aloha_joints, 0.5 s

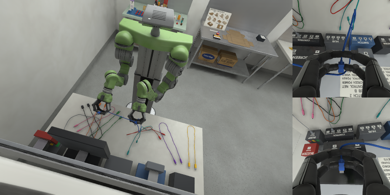R joints -2 -33 80 98 131 123 52, 520 -213 300, 70 -9 -71, 12 99 0, 0, tips 18 -5 129, 18 4 129, -18 13 130, -18 -13 130. L joints -33 -6 54 102 95 148 47, 510 33 285, 66 3 -75, -4 100 0, 0, tips 19 5 128, 18 -4 129, -18 -13 130, -18 13 130. Torso joints 745. Base. Camera 891 78 1124, -59 -3 -81, -23 96 14
[-0.576, -0.102, 0.940, 1.784, 1.660, 2.588, 0.828, 0.00, 0.019, 0.005, 0.128, 0.018, -0.004, 0.129, -0.018, -0.013, 0.130, -0.018, 0.013, 0.130, -0.028, -0.583, 1.396, 1.703, 2.288, 2.150, 0.911, 0.00, 0.018, -0.005, 0.129, 0.018, 0.004, 0.129, -0.018, 0.013, 0.130, -0.018, -0.013, 0.130, 0.745, 0.000, 0.000, 0.000]

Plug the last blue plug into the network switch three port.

[-0.265, -0.192, 1.092, 1.421, 1.885, 2.811, 0.323, 0.00, 0.019, -0.014, 0.112, 0.018, 0.027, 0.099, -0.018, 0.020, 0.102, -0.018, -0.019, 0.102, 0.007, -0.451, 1.387, 1.379, 2.290, 2.272, 0.789, 0.00, 0.019, 0.014, 0.111, 0.018, -0.027, 0.100, -0.018, -0.020, 0.102, -0.018, 0.020, 0.101, 0.745, 0.000, 0.000, 0.000]
